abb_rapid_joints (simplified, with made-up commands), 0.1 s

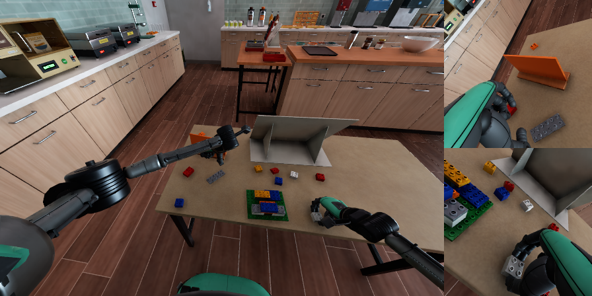R joints -15 56 -11 110 31 -40 27, 400 -329 741, 0 1 -100, 99 10 0, 33, tips 16 23 124, 23 71 125, 7 71 125, -10 40 66, -21 39 60. L joints 60 22 -71 85 22 -99 100, 549 100 855, -1 -1 -100, -70 -71 1, 24, tips 16 -20 106, 16 -74 108, 6 -44 74, -10 -40 66, -21 -39 59. Torso joints 292. Base. Head 7 40. Camera 118 10 1351, 71 9 -70, 12 -99 -1
T_ROB_R: MoveAbsJ [-14.6,56.0,-11.4,109.5,31.4,-39.6,26.8], v10, fine, tool0;
T_ROB_R: g_MoveTo 32.9;
T_ROB_R: Set_thumb [15.5,22.7,124.1];
T_ROB_R: Set_index [23.3,70.5,125.1];
T_ROB_R: Set_middle [6.5,70.8,124.9];
T_ROB_R: Set_ring [-9.8,40.3,65.9];
T_ROB_R: Set_little [-21.4,39.4,59.9];
T_ROB_L: MoveAbsJ [59.7,21.6,-71.1,85.1,21.9,-98.7,99.9], v10, fine, tool0;
T_ROB_L: g_MoveTo 24.1;
T_ROB_L: Set_thumb [16.3,-19.7,106.3];
T_ROB_L: Set_index [16.3,-73.9,108.1];
T_ROB_L: Set_middle [6.5,-43.6,74.4];
T_ROB_L: Set_ring [-10.0,-39.9,66.0];
T_ROB_L: Set_little [-21.3,-38.6,59.4];
Set_torso [292.0];
Set_base [0.0,0.0,0.0];
Set_head [6.9,39.9];

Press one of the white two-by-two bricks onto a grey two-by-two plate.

T_ROB_R: MoveAbsJ [-14.6,56.0,-11.4,109.5,31.2,-39.5,26.8], v10, fine, tool0;
T_ROB_R: g_MoveTo 26.7;
T_ROB_R: Set_thumb [14.5,25.7,124.1];
T_ROB_R: Set_index [23.3,67.4,125.1];
T_ROB_R: Set_middle [6.5,66.8,124.9];
T_ROB_R: Set_ring [-9.8,40.9,65.3];
T_ROB_R: Set_little [-20.8,39.6,59.4];
T_ROB_L: g_MoveTo 24.2;
T_ROB_L: Set_thumb [16.3,-19.9,106.8];
T_ROB_L: Set_index [15.9,-73.9,108.0];
T_ROB_L: Set_middle [6.5,-43.6,74.6];
T_ROB_L: Set_ring [-10.1,-39.9,65.3];
T_ROB_L: Set_little [-21.1,-38.7,59.5];
